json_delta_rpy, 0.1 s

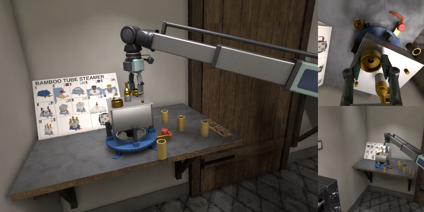R 717 -554 227, 0 0 -100, -46 89 0, 42. Base. Camera 891 293 430, -29 -90 -31, -95 32 -5

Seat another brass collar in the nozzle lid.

{"arm": {"position": {"x": 0.0, "y": -0.1, "z": -0.7}, "grip": 0.34}}
